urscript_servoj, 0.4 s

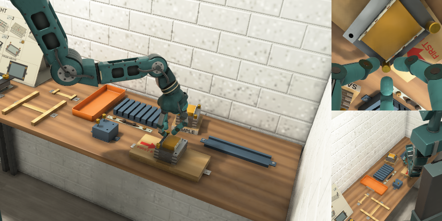R joints 23 14 83 -14 -62 -153, 480 -185 89, 0 5 -100, -70 72 4, 23, tips 0 -20 153, 17 10 153, -17 10 153. Torso joints 811. Base. Camera -199 -975 794, 55 66 -52, 80 -59 9
servoj([0.3952, 0.2447, 1.4560, -0.2456, -1.0880, -2.6774])
rq_move(215)
set_thumb([0.000, -0.020, 0.153])
set_index([0.017, 0.010, 0.153])
set_middle([-0.017, 0.010, 0.153])
set_torso([0.811])
set_base([0.000, 0.000, 0.0000])

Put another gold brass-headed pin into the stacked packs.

servoj([0.2600, 0.1155, 1.7358, -0.3835, -1.2962, -2.4811])
set_thumb([0.000, -0.021, 0.153])
set_middle([-0.018, 0.010, 0.153])
set_base([0.000, 0.000, 0.0002])
